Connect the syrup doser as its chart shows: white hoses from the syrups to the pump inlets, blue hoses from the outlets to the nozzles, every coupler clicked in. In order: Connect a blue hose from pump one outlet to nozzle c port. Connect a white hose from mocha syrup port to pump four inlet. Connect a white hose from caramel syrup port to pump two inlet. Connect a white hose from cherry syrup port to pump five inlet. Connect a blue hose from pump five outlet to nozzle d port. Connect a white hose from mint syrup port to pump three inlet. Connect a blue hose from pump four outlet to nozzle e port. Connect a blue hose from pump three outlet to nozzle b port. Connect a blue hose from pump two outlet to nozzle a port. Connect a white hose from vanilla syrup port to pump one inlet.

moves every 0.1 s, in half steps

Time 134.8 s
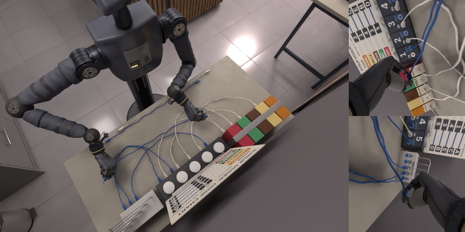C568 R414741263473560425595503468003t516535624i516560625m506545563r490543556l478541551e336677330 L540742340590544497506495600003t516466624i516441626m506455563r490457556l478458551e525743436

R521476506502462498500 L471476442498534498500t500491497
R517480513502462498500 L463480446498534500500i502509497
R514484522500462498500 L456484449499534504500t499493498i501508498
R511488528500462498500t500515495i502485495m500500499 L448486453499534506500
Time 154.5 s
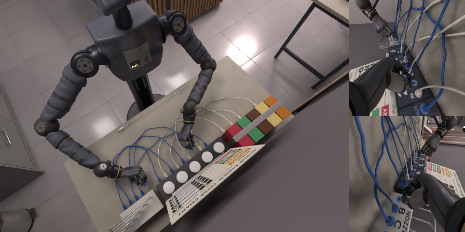C568 R458754256549560436580500561004t516533624i516560626m506544568r490541561l478540555e357696314 L521754301547560435581500559004t515468624i516442625m507456567r490458560l478459554e552728418

Lm500500498r500499498l500499498
Rt500507498i501493498m500500499r500500499 Lm500500497r500499498
Rr500501498l500500499 Lt500492498r500499498
Rm500500498 Lt500493498i501507498
Rr500501498
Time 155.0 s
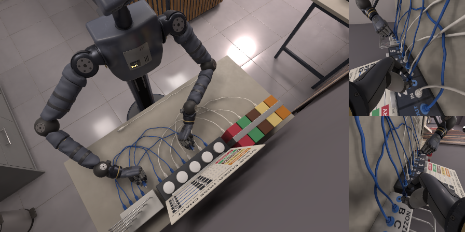C568 R458754256549560436580500561004t516533624i516560626m506544567r490542559l478540554e357695314 L521754301547560435581500559004t515467624i516442625m507456564r490457557l478458552e552728418

R504510497503500504500l501501499 L502508498505500503500t500494498i501506498m499500501r500501501
R507524493505500505500 L505522493509498506500l501501501
R512528486505500505500 L508528488509498506500m500500502
R513524483505500505500 L512524486507500505500r500500501
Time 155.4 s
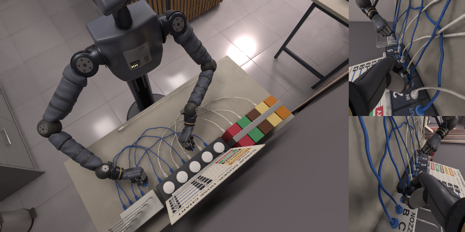C568 R459758255547563438580500561003t516533624i516560626m506544566r490542558l479541553e361697313 L522758300546565439580500560004t515468624i516442625m506456565r490458558l479459553e552727415

R512514486 L512512486t500492498i501507498
R508504490 L508504488500500502500i501508498m500500499r500500499
R506500491 L506500491l500499499
R508498488 L510498488m500500498r500499499
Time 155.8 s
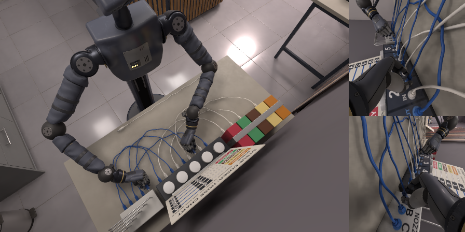C568 R461760252546564439580500561003t516533624i516560626m506544566r490542558l479541553e364699311 L524760297544566440580500560004t514468624i516442626m507456565r490458558l479459553e553726413

R508500488 L508500490
L503500495i501507498
Lm500500501
R502498498t500509498i501492498m500501498r500500499l500500499 Li501507497
